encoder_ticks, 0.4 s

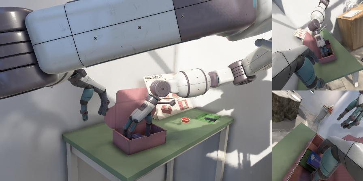R joints 61 39 -79 100 69 -45 -28, 596 -16 842, 14 -3 -99, 15 99 0, 92, tips 21 2 153, 30 114 155, 6 113 155. L joints 71 54 -73 97 102 -61 -50, 636 203 990, 0 0 -100, -13 99 0, 70, tips 21 -13 153, 30 -103 155, 6 -104 155. Torso joints 565. Base. Camera -67 669 1267, 69 -69 -21, -70 -71 3
2737,2497,1147,3185,2831,1536,1726,92,21,2,153,30,114,155,6,113,155,2853,2667,1218,3148,3207,1359,1475,70,21,-13,153,30,-103,155,6,-104,155,565,0,0,2048

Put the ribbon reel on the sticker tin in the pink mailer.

2747,2506,1154,3207,2833,1521,1739,92,21,1,153,30,114,155,6,114,155,2853,2667,1219,3149,3207,1359,1475,71,21,-13,153,30,-104,155,6,-103,155,565,0,0,2048
